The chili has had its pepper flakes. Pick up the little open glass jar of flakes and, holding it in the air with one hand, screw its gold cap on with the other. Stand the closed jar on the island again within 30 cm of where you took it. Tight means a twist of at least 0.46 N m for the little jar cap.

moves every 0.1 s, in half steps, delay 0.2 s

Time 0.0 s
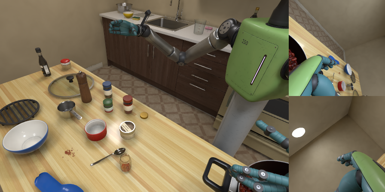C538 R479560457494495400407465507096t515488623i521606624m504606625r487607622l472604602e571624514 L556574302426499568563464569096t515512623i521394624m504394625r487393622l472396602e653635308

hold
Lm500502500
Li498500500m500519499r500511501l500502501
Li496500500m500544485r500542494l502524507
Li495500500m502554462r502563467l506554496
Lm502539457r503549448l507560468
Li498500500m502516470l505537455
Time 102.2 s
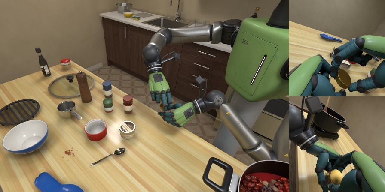C538 R524614381516597483511481402031t515523624i525568625m506570624r490543556l478542551e533580493 L522624379429551549556499583017t515484623i517449625m506454561r490457556l478458551e629649337

R497500493
R497500493500506500500m500484494
R497500493500508500500
R497500493501510498500
R499500494501510498500
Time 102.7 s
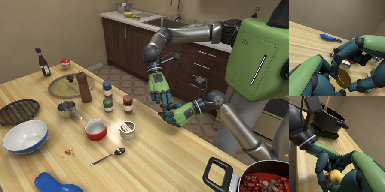C538 R524614381515597483510481402031t515522624i525568625m506570624r490543556l478542551e533580493 L522624379429551549556499583017t515484623i517449625m506454561r490457556l478458551e629649337

hold
hold
R498500496500504500500
hold
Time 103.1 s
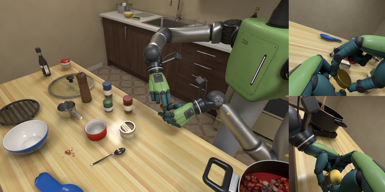C538 R524614381515597483506482402032t515522624i525568625m507569624r490543556l478542551e533580493 L522624379429551549556499583017t515484623i517449625m506454561r490457556l478458551e629649337

hold
R498498499496490502500
R500498503497478505500
R505498503499474509500
R509498501502474514500
R511498498507478517500
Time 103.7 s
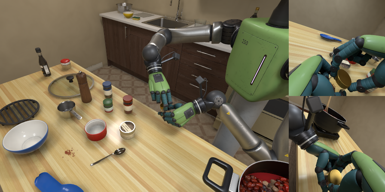C538 R524614381515598484518481403031t517522624i524568625m506569624r490543556l478542551e533581492 L522624379429551549556499583017t515484623i517450625m506454561r490457556l478458551e629649337

R513498495511482520500
R515498493512488518500t504536486m500486495
R515500493511494515500
R512500494508498510500
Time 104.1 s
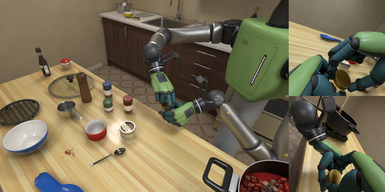C538 R526614381503600491535490407031t521522624i523569625m506568624r490543556l478542551e531577487 L522624380429551548556500583017t514485623i517451625m506454561r490457556l478458551e630649338

R510500497504500505500t502537486
hold
R507500497t501536487
hold
